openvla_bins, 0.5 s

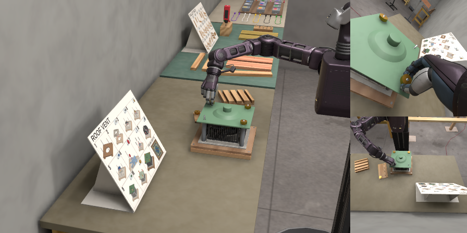R 160 -66 2025, -2 90 43, -35 39 -85, 19, tips 12 22 104, 20 53 105, 5 54 105, -8 34 53, -18 33 48. Base. Camera 951, 2 -90 -43

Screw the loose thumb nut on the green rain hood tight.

128 128 128 126 223 172 12 128 128 128 128 128 128 128 127 127 128 128 126 128 128 126 128 128 128
